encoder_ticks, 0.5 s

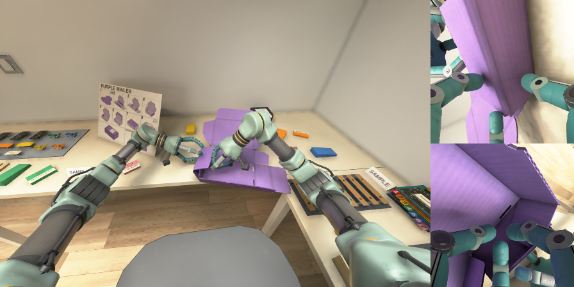R joints 54 27 -40 104 -139 115 117, 500 -56 68, 5 57 -82, 8 82 57, 12, tips 0 -17 145, 14 6 144, -9 3 142. L joints 63 21 -55 56 -85 93 86, 580 8 65, -18 -92 -36, -19 39 -90, 50, tips 0 33 146, 28 -16 147, -25 -24 146. Torso joints 271. Base. Head -7 40. Camera 109 -9 515, 76 -9 -65, -12 -99 0
2662,2356,1597,3236,462,3354,3379,12,0,-17,145,14,6,144,-9,3,142,2760,2284,1423,2685,1082,3107,3032,50,0,33,146,28,-16,147,-25,-24,146,271,0,0,2048,1969,2504

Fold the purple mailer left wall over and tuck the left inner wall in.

2665,2354,1594,3231,462,3353,3377,7,0,4,134,-9,-7,128,10,-5,128,2759,2278,1415,2681,1077,3110,3034,49,0,33,146,29,-17,147,-33,-8,147,270,0,0,2048,1968,2504
